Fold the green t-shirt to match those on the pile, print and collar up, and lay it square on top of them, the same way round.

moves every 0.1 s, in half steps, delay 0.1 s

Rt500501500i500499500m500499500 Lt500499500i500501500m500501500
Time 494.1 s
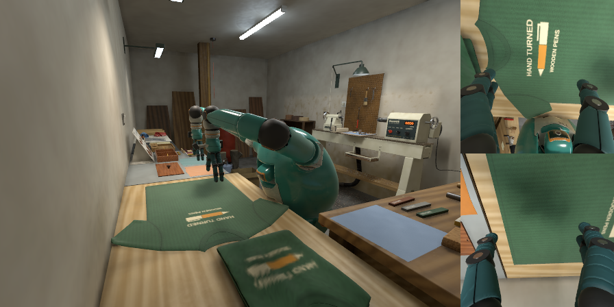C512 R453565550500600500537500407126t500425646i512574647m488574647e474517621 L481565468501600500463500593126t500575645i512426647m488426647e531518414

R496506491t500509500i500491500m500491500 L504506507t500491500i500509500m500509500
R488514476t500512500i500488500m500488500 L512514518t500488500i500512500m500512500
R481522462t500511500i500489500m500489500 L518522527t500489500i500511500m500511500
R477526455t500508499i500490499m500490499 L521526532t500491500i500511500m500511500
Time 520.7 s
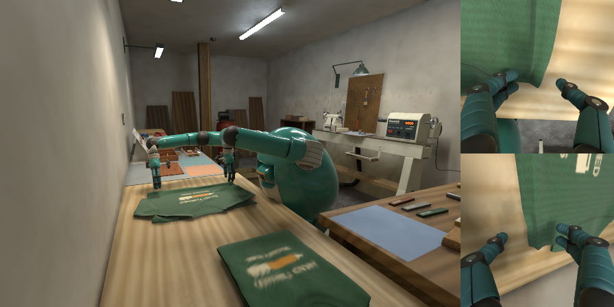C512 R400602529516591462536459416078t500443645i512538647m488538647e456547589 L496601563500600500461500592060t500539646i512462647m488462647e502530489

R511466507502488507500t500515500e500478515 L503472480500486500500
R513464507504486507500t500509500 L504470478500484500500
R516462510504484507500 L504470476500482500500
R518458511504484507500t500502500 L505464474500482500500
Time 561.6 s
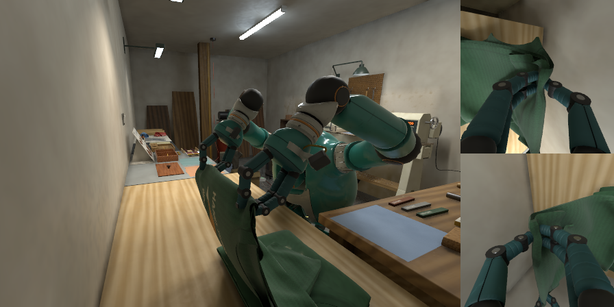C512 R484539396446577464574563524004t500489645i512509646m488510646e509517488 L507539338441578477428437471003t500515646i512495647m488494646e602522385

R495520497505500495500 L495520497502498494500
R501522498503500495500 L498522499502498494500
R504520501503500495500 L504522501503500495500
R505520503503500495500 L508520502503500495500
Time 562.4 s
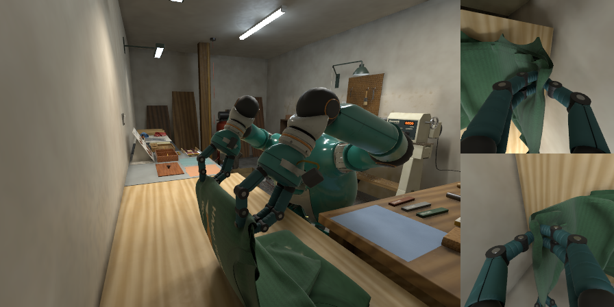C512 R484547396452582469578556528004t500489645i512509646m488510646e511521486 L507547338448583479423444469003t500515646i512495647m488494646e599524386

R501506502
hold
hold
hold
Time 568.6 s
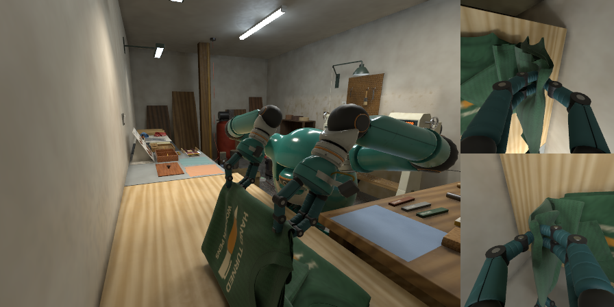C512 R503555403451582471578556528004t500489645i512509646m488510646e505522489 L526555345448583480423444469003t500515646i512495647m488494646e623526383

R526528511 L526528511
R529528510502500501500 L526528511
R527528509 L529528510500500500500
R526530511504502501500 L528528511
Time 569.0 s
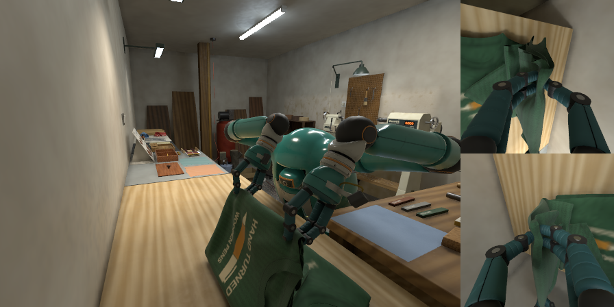C512 R509561405451582472577556529004t500489645i512509646m488510646e504525488 L531561348448583479423444469003t500515646i512495647m488494646e631527384

R528530511 L528530511
R530530510 L528530511
R529528510502500501500e502520494 L528530511e521500506
R528528511 L528530511499500502500e536494513
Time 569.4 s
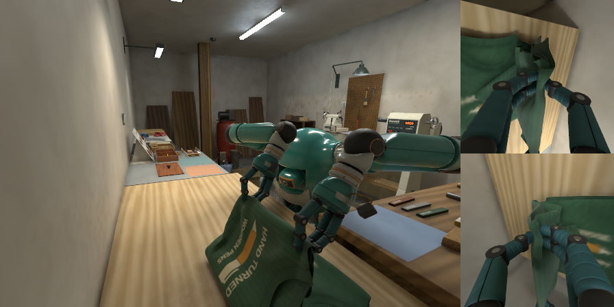C512 R515567408450582474577556529004t500489645i512509646m488510646e504527487 L538567350448583479423444469003t500515646i512495647m488494646e638528385

R528530511502500501500 L528530511
R528530511501500502500e508504494 L528528511
R529530510e509494496 L528530511
R529528510e509494496 L528530511
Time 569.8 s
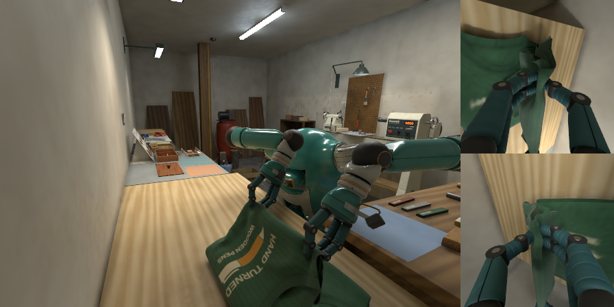C512 R520574410449582474577557529004t500489645i512509646m488510646e505531486 L543574353447582479424443469003t500515646i512495647m488494646e645527388

R528530511502502501500 L528530511
R528530511 L529528510
R528530511502500501500 L529528510
R528526511502500501500e512502493 L528528511
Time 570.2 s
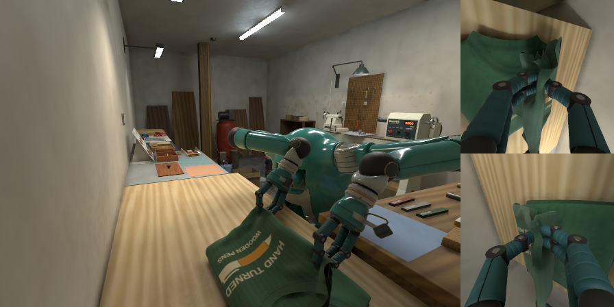C512 R527580413448582476577557529004t500489645i512509646m488510646e508531484 L550580355447582479424443469003t500515646i512495647m488494646e651527390

R526526511e517490492 L526526511
R527526509502500501500e517496492 L526526511
R529526510e515510489 L526526511
R527524509502500501500e515508491 L527524509
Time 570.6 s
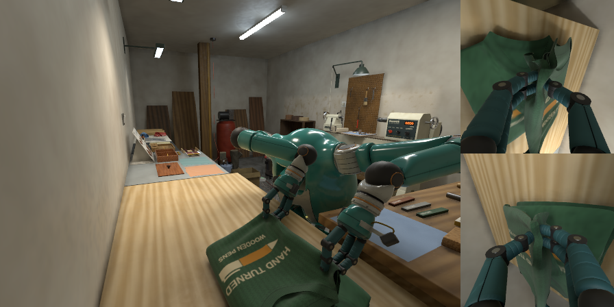C512 R532586415448582477576557530004t500489645i512509646m488510646e510531483 L555586357447582479424443469003t500515646i512495647m488494646e656526393

R524526510e513512491 L526526511
R525522509502500501500 L524522510
R524524510 L525524509
R522522510502502501500 L523522508
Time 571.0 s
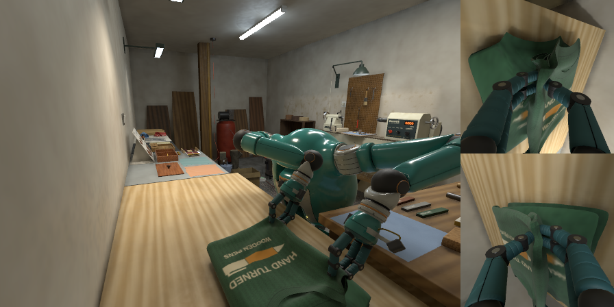C512 R538591417447582478576557531004t500489645i512509646m488510646e513534481 L561591359447582479424443469003t500515646i512495647m488494646e660526396

R524518510 L522518510
R525512509e516492496 L524512510
R525508509e518484496 L524508510
R525506509e515486498 L526508511
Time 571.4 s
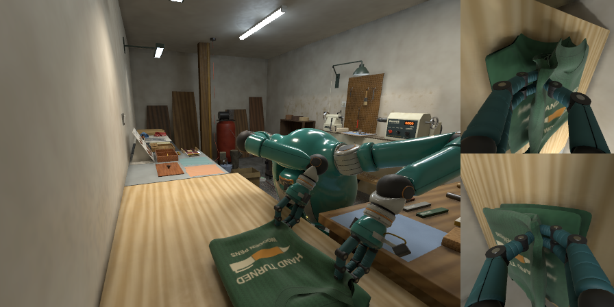C512 R543595419447582479576557530004t500489645i512509646m488510646e517535479 L566594361447582479424443469003t500515646i512495647m488494646e664525399

R522508510e514496495 L522508510
R522508510 L521508507
R521506507 L519506507
R517502506 L517504506
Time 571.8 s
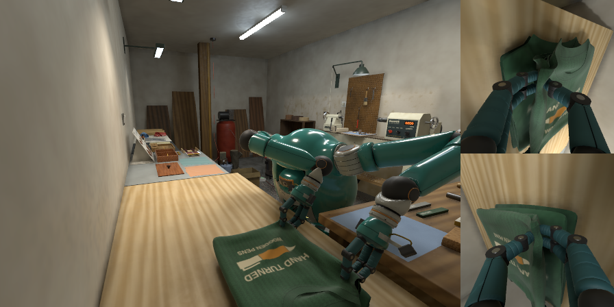C512 R548596421447582479576557530004t500489645i512509646m488510646e520533478 L571596363447582479424443469003t500515646i512495647m488494646e667524402

R509502504 L509502504
hold
L502500501
hold
hold
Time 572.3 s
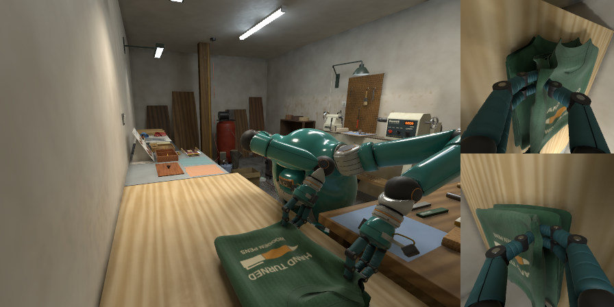C512 R549597422447582479576557530004t500489645i512509646m488510646e521534478 L572597364447582479424443469003t500515646i512495647m488494646e669523404

hold
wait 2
R504502501499500502500 L502502501497500503500
R506502502498500506500 L504502501497500505500
R508502502496500507500e518490496 L508502502498500508500
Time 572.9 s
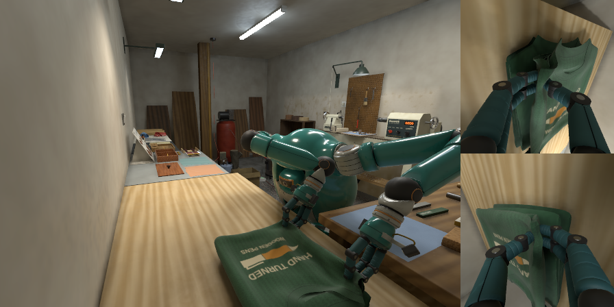C512 R550597422446581479576558530004t500489645i512509646m488510646e521534478 L573597364446581478425441470003t500515646i512495647m488494646e669523404

R508504502496500509500e519488497 L507504504498500508500
R509504504496498509500e524484496 L509506504496500509500
R509506504497500510500e523484498 L509506504496500509500
R508502502497500510500 L510502503496500509500
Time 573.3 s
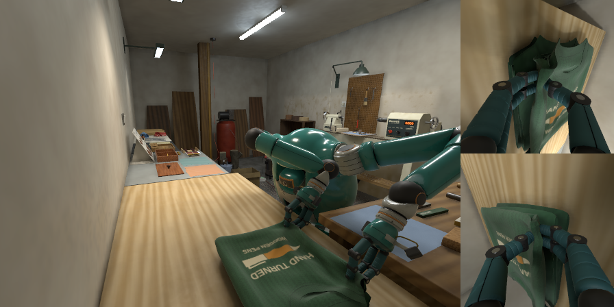C512 R551598423441577476571564529004t500489645i512509646m488510646e525531477 L574598365441577476428436471003t500515646i512495647m488494646e671522407

R508504502498500508500 L508504502497500510500
R507504504496500507500 L507504504498500508500
R505502503497500505500 L505504503498500506500
R504502501499500504500
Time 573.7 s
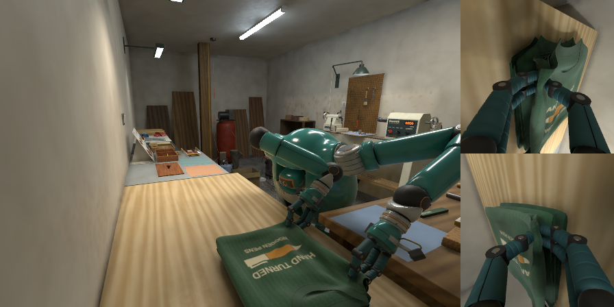C512 R553598423436573474567569527004t500489645i512509646m488510646e530530476 L576598365436573475432431473003t500515646i512495647m488494646e673521409

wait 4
Rt500523487i500483492m500482491 Lt500475487i500520490m500517492
Rt500511493i500494496m500493496 Lt500486493i500507495m500505496
Rt500490499i500512500m500512500 Lt500506499i500485500m500485501
Rt500477501i500522501m500522501 Lt500519500i500478500m500475501
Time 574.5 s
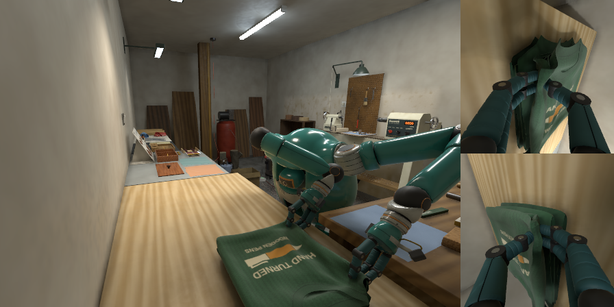C512 R553599423435572474567570527004t500488645i512510646m488510646e531531476 L576598365436572475433431473003t500515646i512495647m488494646e673521409

Rt500475501i500525501m500525501 Lt500523500i500471500m500475501
Rt500481501 Li500477500m500480500
Rt500493500i500509500m500508500 Lt500507500i500488500m500490500
Ri500502500 Li500492500m500492500
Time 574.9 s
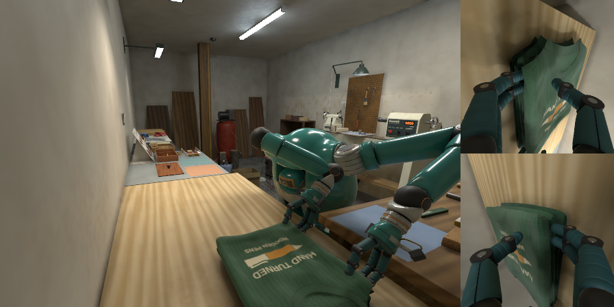C512 R553598423435572474567570527050t500465645i512532647m488533647e531531476 L576598365435572474433431473046t500535645i512472646m488471646e673521409

L502504501500500500500i500493500m500496500
Li500492501m500499500
Li500495501m500501500
Li500500501
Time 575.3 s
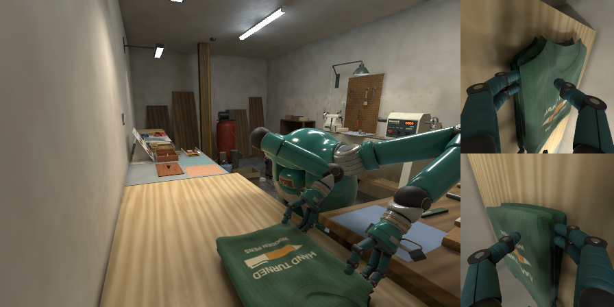C512 R553599423435572474567570527054t500464645i512535647m488535647e531531476 L576599366436572474433431473054t500536645i512464646m488464646e673521410

R500498500 L500498500i500502500
Li500503500
hold
R500498500 L500498500
R502498501 L502496501
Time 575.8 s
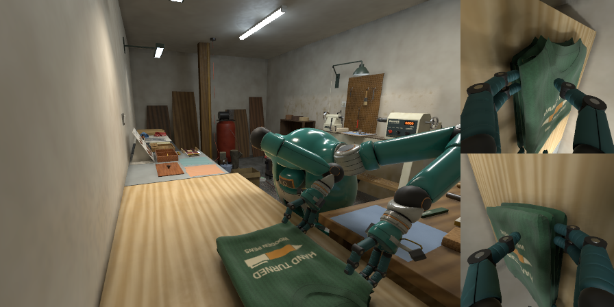C512 R553598423435572474567570527054t500464645i512534647m488535647e531530476 L576598366436572474433431473054t500536645i512464647m488465646e673521410

R504496501 L504496501
R505496503 L504496501
R505494503 L505496503
R508492502e509480504 L507494504
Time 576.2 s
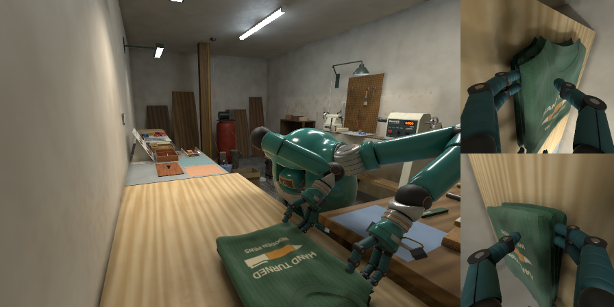C512 R554598424435572474567570527054t500464645i512534647m488535647e531530476 L577597366435572474433431473053t500536645i512465647m488465646e674521411

R512488503501500498500e514474504 L509490504501500498500
R513486505e509478504 L514486504
R513486505501500496500e505484503 L514484504501500496500
R515484506501500496500 L514484508
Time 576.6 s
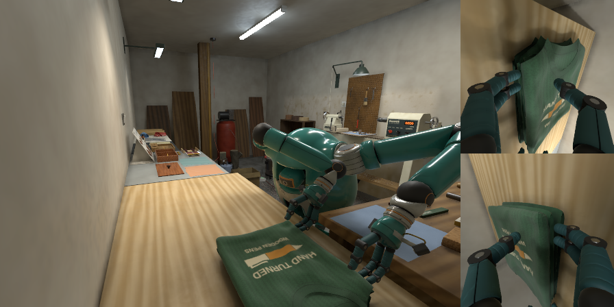C512 R556595424436572474567569527054t500464645i512534647m488535647e533526476 L579595366436572474433431473053t500536646i512465647m488465646e676520413

R515478506501500496500 L514478508501500496500
R517478506503500495500 L517478506502500494500
R511474505504500493500 L511474505504500493500
R506470502504500491500 L505470503504500491500
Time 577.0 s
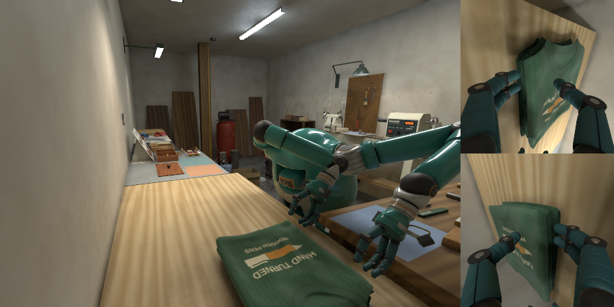C512 R559591426439575475569566528054t500464645i512534647m488535647e534523477 L582591368439575475430434472053t500536646i512465647m488465646e679520417

R502466501505500489500 L502466501505500489500
R500464500504500486500 L501464498505500487500
R498462499504500486500 L498462499505500487500
R498464499505500487500 L498464499505500487500e493504486
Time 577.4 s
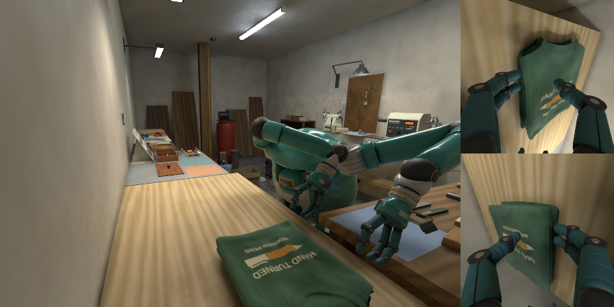C512 R560584426445580478575559530054t500464645i512534647m488535647e531520479 L583584368445581478425441470053t500536646i512465647m488465646e679519417

R496462499505500487500 L498462499505500487500
R494462498505500487500 L495460497505500487500
R487464495505500487500 L487464495505500487500
R481466493505500489500 L481466493505500489500
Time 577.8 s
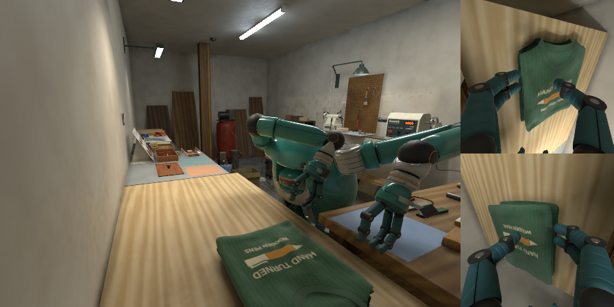C512 R560576426453586481580551532054t500464645i512534647m488535647e526517481 L583576368453586481420450468053t500536646i512465647m488465647e676520414

R477466492505502489500 L477466492505500489500
R479466493504500491500 L478466490504500491500
R480466491504500491500 L480468491503500490500
R480466491504500491500 L479466493503500490500
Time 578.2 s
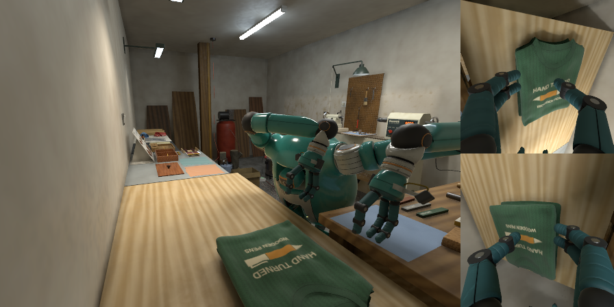C512 R556569424460590484584543534054t500464645i512534647m488535647e522515483 L579569367460590485416457466053t500536646i512465647m488465647e670520407

R477468492503500490500 L479468493504500491500
R479468493503500490500 L477468492504500491500
R481470493504500491500 L480470491504500491500
R481468493504500491500 L482470491503500490500
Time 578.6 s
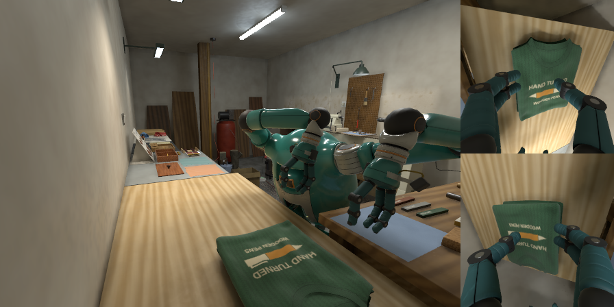C512 R551562423467594487587535535054t500464645i512534647m488535647e519513485 L574561365467593487413464465053t500536646i512465647m488465647e662522399

R481470493504500491500 L481472493503500490500
R481472493502500492500e498484508 L481472493503500490500
R483474494502500492500e501478511 L483474494504500493500
R485476494502500492500e502482509 L485476494504500493500
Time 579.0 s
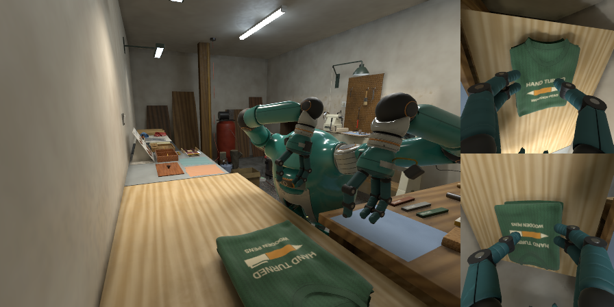C512 R547555421474596490589528536054t500464645i512534647m488535647e518511486 L570555363474596490411472465053t500536646i512465647m488465647e653524392

R487478495502500492500 L487478495502500492500
R487480495502500494500 L487480495502500494500
R487482495503500495500 L487482495502500494500
R491484496 L490484497502500494500
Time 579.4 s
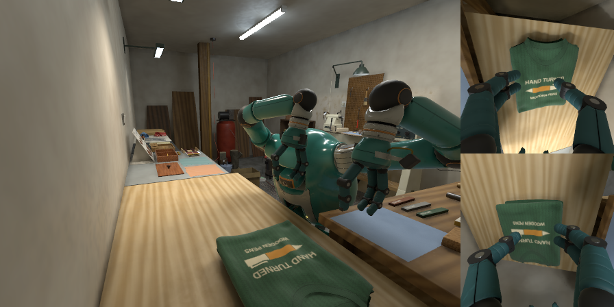C512 R544550420479597491590523536054t500464645i512534647m488535647e518509488 L568550362478597492410477464053t500536646i512465647m488465647e645525388

R496492499501500498500 L494492498
R498498499
hold
L500500500
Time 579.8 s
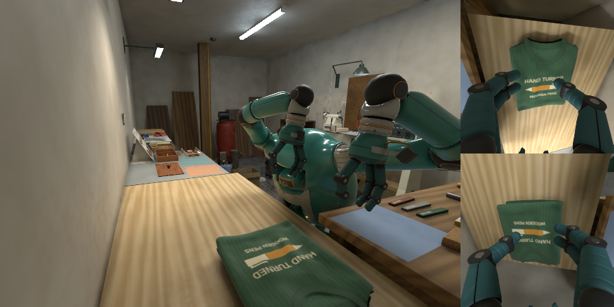C512 R543548419481598492591521536054t500464645i512534647m488535647e518508488 L566548362481598493409479464053t500536646i512465647m488465647e641526387

Rt500495500i500505500m500505500 Lt500505500i500495500m500495500
R502498501t500487500i500514500m500513500 L500498500t500513500i500486500m500487500
R502496501t500479500i500522500m500521500 L502496501t500521500i500479500m500479500
R502494501t500474500i500526500m500526500 L502494501499500502500t500524500i500475500m500474500
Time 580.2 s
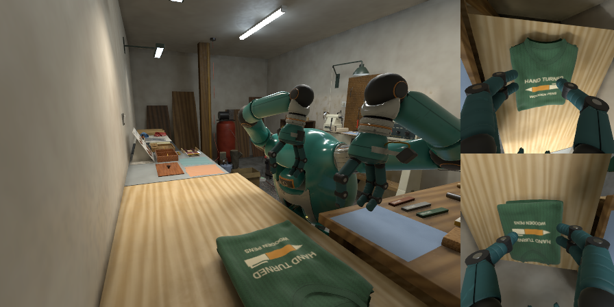C512 R543548419481598492591521536068t500457646i512542647m488542647e519508488 L566548362481598492409479464068t500543646i512458647m488458647e641526387

R502492501499500502500t500472500i500528500m500528500 L502492501t500528500i500472500m500472500
R502492501t500483501i500519500 L502492501499500502500t500518501i500481500m500481500
R502492501499500502500i500511499m500511499 L502492501i500488499m500489499
R502490501t500495499 L502490501499500502500t500506499
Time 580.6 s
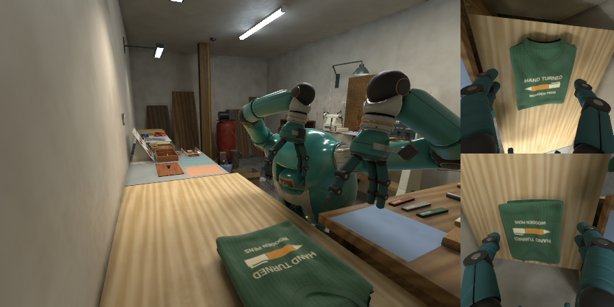C512 R544547419480598492591522536126t500428646i512572647m488572647e519508488 L567546362480598492409478464126t500572647i512428647m488428647e641525387

R501490502499500502500 L502490501t500503499
R501490502t500498499 L502490501499500502500t500502499m500499500
R502490501499500502500 L502490501
R502490501499500502500 L502490501499500502500
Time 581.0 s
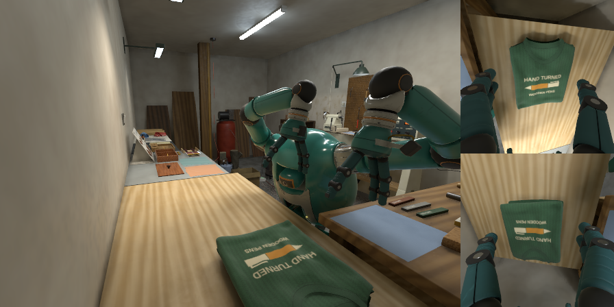C512 R544544420479597492590523536126t500425646i512574647m488574647e520506488 L567544362478597492410477464126t500575646i512426647m488426646e641525387

R504490501 L501490502
R502488501499500502500 L501488502498500501500
R502488501 L502488501
R502490501499500502500 L504490501499500502500
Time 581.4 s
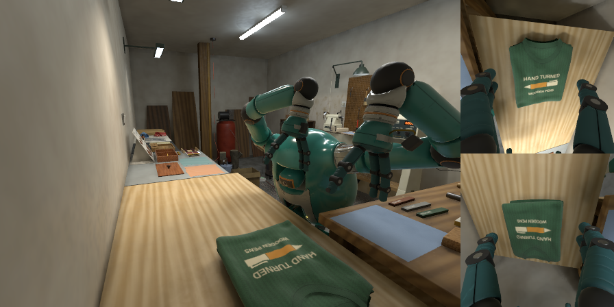C512 R545542420477597491590524536126t500425646i512574647m488574647e522505488 L567542362477597491410475465126t500575646i512426647m488426647e641525387

R502490501498500501500 L502492501
R502490501 L502490501499500502500
R501490502499500502500 L502490501
R503490503 L502490501499498502500
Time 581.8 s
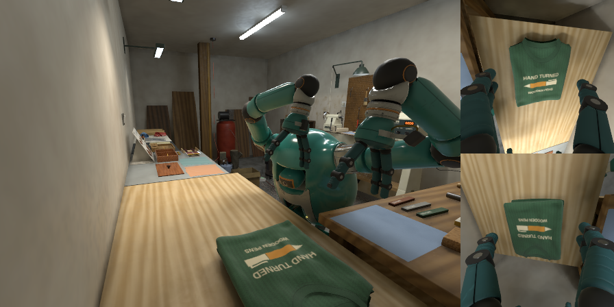C512 R545540420477597490590525536126t500425646i512574647m488574647e523504489 L568540362476597491410474465126t500575646i512426647m488426647e642524387

R502492501499500502500 L502492501
R502492499 L502492501499500502500
R502494501499500502500 L502492501
R502494501 L502494501
